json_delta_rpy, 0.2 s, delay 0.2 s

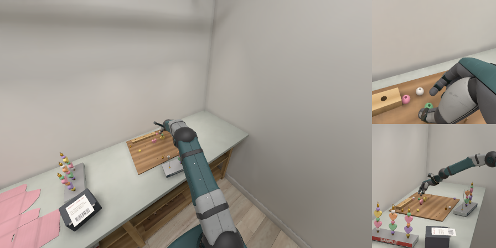R 856 -34 63, 34 41 -85, 76 -64 -1, 16, tips 15 26 124, 15 69 126, 6 43 74. Base. Camera 20 135 717, 74 -35 -57, -43 -90 0

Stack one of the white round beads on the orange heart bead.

{"arm": {"position": {"x": 2.6, "y": 0.2, "z": -1.5}}}
